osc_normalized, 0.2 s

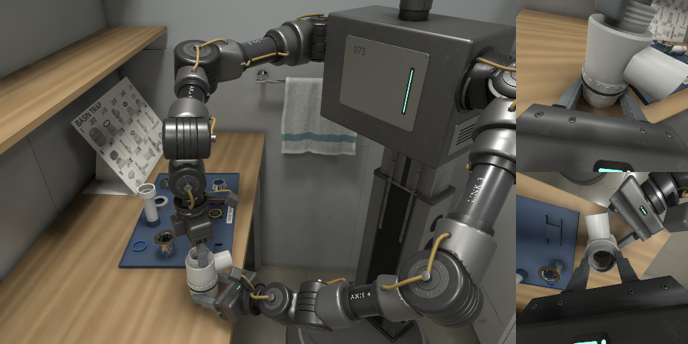R 583 -69 129, 0 1 -100, 15 99 0, 46. L 578 -58 21, 38 -87 -32, -92 -40 0, 65. Base. Camera 815 502 729, -48 -69 -54, -81 58 -2

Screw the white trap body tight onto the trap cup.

[0.000, 0.001, 0.000, 0.001, 0.000, 0.001, -0.11, 0.000, 0.000, 0.000, 0.000, 0.000, 0.000, 0.00, 0.000, 0.000, 0.000]
